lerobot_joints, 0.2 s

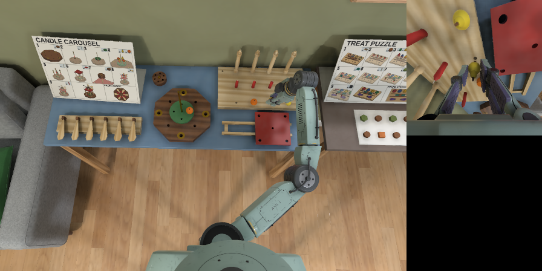R joints 57 89 -75 59 96 -92 -72, 843 -244 72, 15 27 -95, -96 27 -8, 25. Torso joints 575. Base. Camera 251 56 1236, 33 1 -94, 2 -100 0
{"j1.pos": 56.9, "j2.pos": 88.8, "j3.pos": -75.1, "j4.pos": 59.3, "j5.pos": 96.5, "j6.pos": -92.4, "j7.pos": -71.6, "grip.pos": 21, "t1.pos": 575.2, "forward.pos": 0.0, "left.pos": 0.0, "turn_left.pos": 0.0}

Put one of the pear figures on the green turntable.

{"j1.pos": 55.4, "j2.pos": 92.0, "j3.pos": -76.0, "j4.pos": 61.0, "j5.pos": 99.7, "j6.pos": -92.8, "j7.pos": -69.1, "grip.pos": 14, "t1.pos": 569.4, "forward.pos": 0.0, "left.pos": 0.0, "turn_left.pos": 0.0}
